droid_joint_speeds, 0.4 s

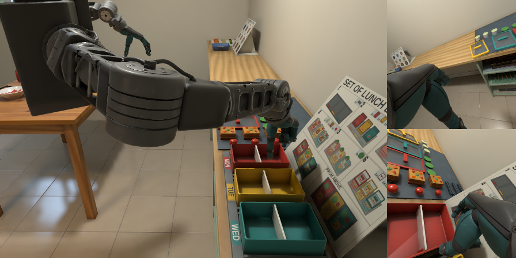R joints 56 89 -70 110 79 -40 8, 500 -432 87, 1 -1 -100, 96 29 0, 43, tips 15 7 125, 15 87 125, 6 44 74, -10 40 66. L joints 63 112 -55 141 82 -58 39, 380 382 237, 0 0 -100, -100 0 0, 96, tips 15 12 123, 21 -106 124, 4 -106 125, -13 -107 122. Torso joints 320. Base. Camera -38 -912 495, 43 78 -44, 87 -49 -3

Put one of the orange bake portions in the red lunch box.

[0.30, -0.64, -0.08, -0.50, 0.43, -0.32, -0.91, 0.55, 0.000, 0.000, 0.000, 0.000, 0.000, 0.000, 0.000, 0.000, 0.000, 0.000, 0.000, 0.000, 0.00, 0.00, 0.00, 0.00, 0.00, 0.00, 0.00, 0.00, 0.000, 0.000, 0.000, 0.000, 0.000, 0.000, 0.000, 0.000, 0.000, 0.000, 0.000, 0.000, -0.001, 0.000, 0.000, 0.000]
